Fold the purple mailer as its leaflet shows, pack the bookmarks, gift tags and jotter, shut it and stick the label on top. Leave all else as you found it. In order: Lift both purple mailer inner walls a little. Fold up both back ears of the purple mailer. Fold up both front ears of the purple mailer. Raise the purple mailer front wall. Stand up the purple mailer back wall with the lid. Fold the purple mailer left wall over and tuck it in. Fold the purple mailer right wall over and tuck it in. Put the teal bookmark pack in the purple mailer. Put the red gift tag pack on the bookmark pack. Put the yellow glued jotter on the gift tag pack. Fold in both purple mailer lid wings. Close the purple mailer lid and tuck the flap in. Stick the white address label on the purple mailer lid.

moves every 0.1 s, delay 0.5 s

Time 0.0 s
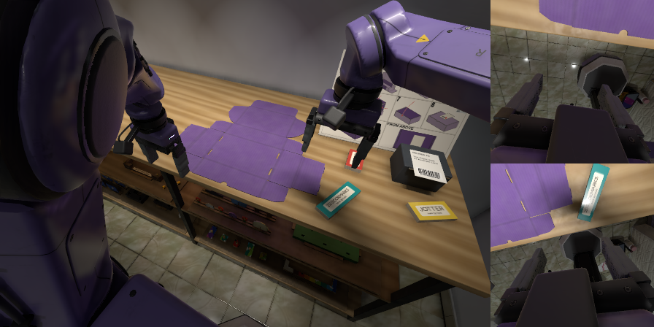C547 R548583331500600500589500455094e585531256 L453604341500600500589500455094e478511270 E528547

hold
R500498500 L500498500
R500493500e500493500 L500493500e500493500
R500486500e500486500 L500486500e500486500
R500478500e500478500 L500478500e500478500
R500472499e499474500 L500472499e500475499
R500468499e498472499 L500468499e500473497
R500469500e499473499 L500469500e500473498
R500472500e499473500 L500472500e499474499
R500474500e500474500 L500474500e499474500
R500474500e500474500 L500474500e500474500
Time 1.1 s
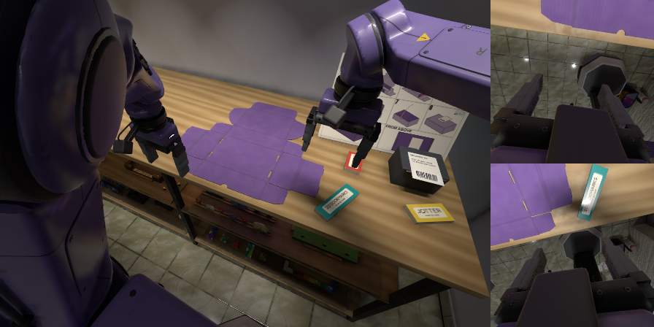C547 R548582331500600500589500455094e585531256 L453603341500600500589500455094e478511270 E528547

R500474500e500474500 L500474500e500474500
R500474500e500474500 L500474500e500474500
R500475500e500475500 L500475500e500474501
R500475500e501475500 L500475500e500474500
R500475500e501475500 L500475500e500474501
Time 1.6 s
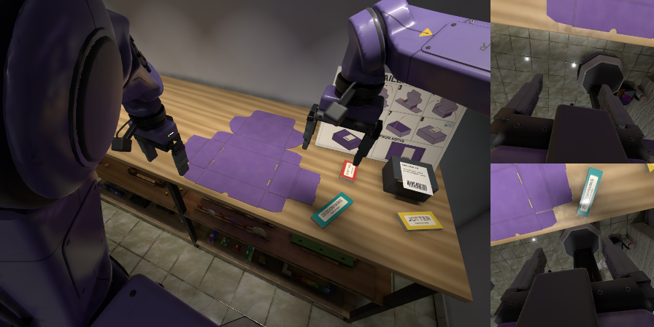C547 R548581331500600500589500455094e585530255 L453602341500600500589500455094e477511269 E528547

R500475500e501474500 L500475500e500474500
R500475500e500474500 L500476500e500474501
R500479500e502475500 L500479500e501475503
R500486500e502481501 L500486500e501480503
L500493500
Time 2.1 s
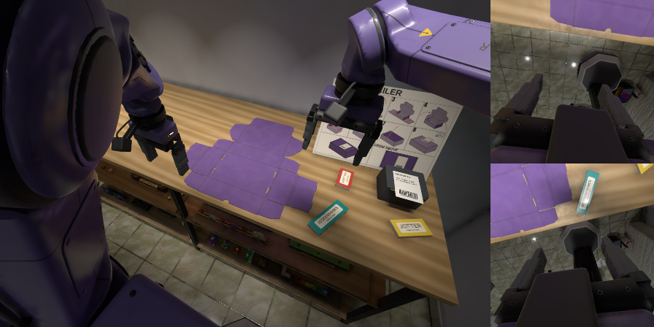C547 R548581331500600500589500455094e585530255 L453602341500600500589500455094e477511269 E528547

R500498500
hold
hold
hold
hold
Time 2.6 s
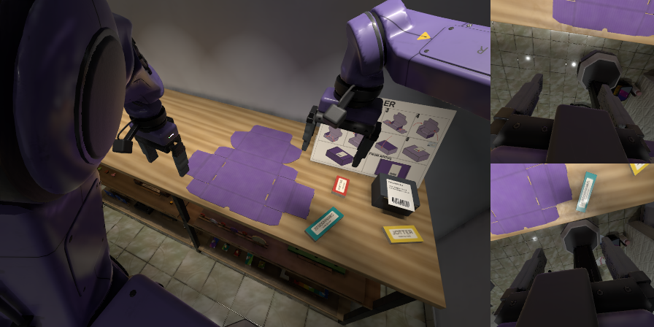C547 R548582331500600500589500455094e585531256 L453603341500600500589500455094e478511270 E528547

B500500503
B500500511
B500500521
B500500530
L498500499 B500500539
B500500547
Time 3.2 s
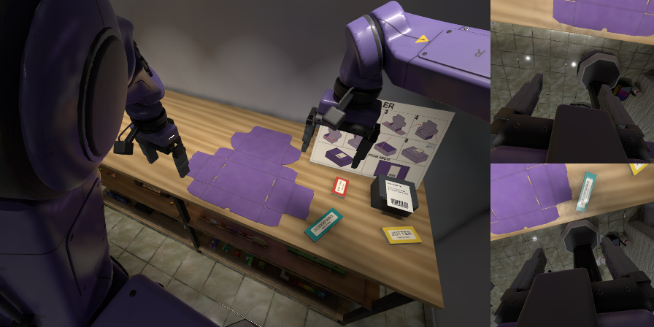C547 R548583331500600500589500455094e585531256 L453604341500600500589500455094e478511270 E528547

R499500500 B500500555
L499500500 B500500562
B500500568
R498499500 B500500573
B500500577
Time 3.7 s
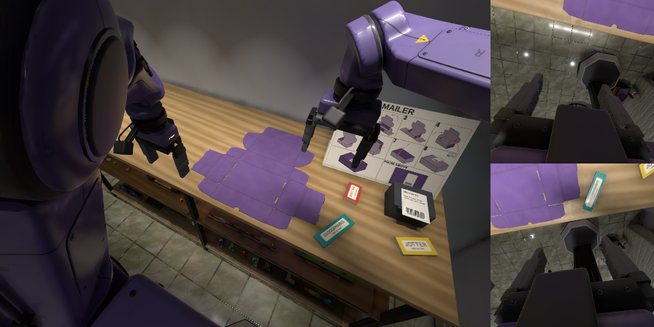C547 R548583331500600500589500455094e585531256 L453604341500600500589500455094e478511270 E528547

L499499499 B500500580
B500500583
B500500584
R500500500 B500500584
B500500583
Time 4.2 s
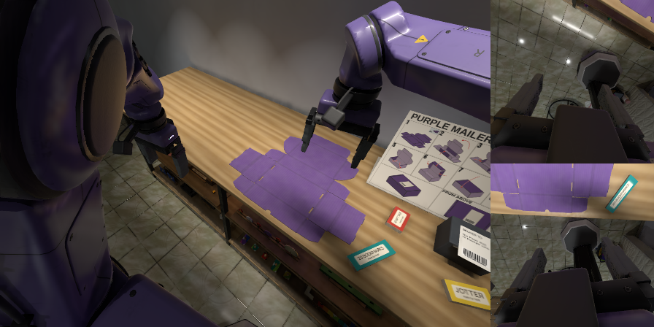C547 R547583331500600500589500455094e585531256 L452604341500600500589500455094e477511270 E528547

B500500581
B500500578
B500500574
B500500569
B500500563
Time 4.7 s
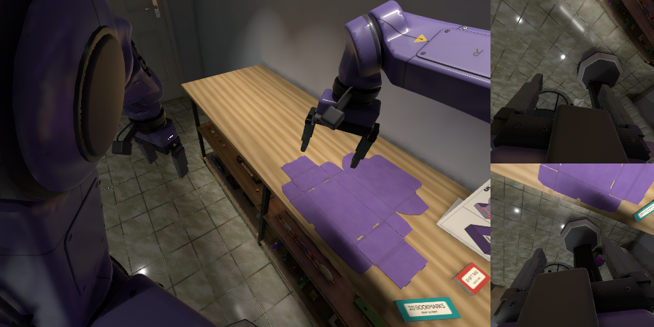C547 R547583331500600500589500455094e585531256 L452604340500600500589500455094e477511270 E528547

L501500500 B500500556
R501500499 B500500548
B500500539
B500500531
R502499499 B500500522
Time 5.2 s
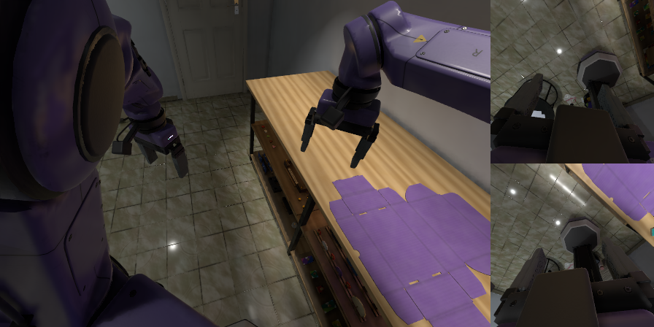C547 R547583331500600500589500455094e585531256 L452604340500600500589500455094e478511270 E528547

L501500500 B500500513
L502500500 B502500505
B509500501
B520500500
B532500501
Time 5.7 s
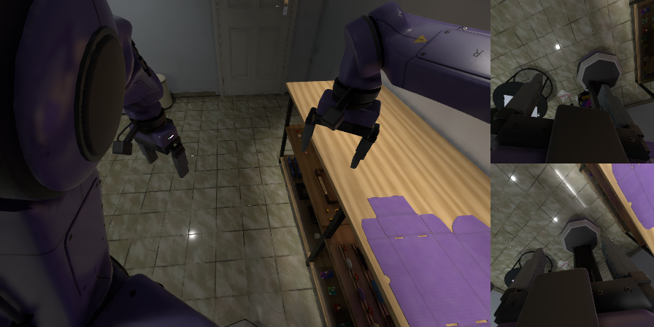C547 R547583331500600500589500455094e585531256 L452604341500600500589500455094e478511270 E528547

B543500501
B553500502
B560500503
R501501501 B565500503
B567500504
